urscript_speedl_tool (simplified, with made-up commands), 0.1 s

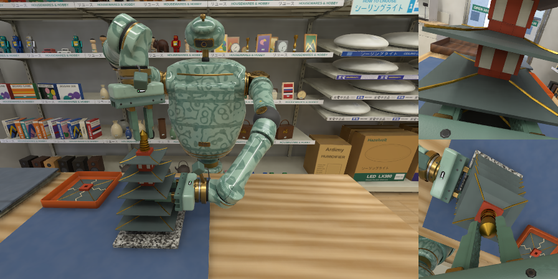R -163 163 459, 0 100 0, -78 0 -62, 21. L -159 326 459, -100 0 3, 3 0 100, 45. Base. Camera 459, 0 36 93, 100 0 0

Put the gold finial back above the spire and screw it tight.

right: speedl(in_tool([-0.001, 0.000, 0.000, -0.01, 0.07, 2.24]), a=5)
right: rq_move(255)
left: speedl(in_tool([0.000, 0.000, 0.000, 0.00, 0.00, 0.00]), a=5)
left: rq_move(173)
set_base([0.000, 0.000, 0.00])
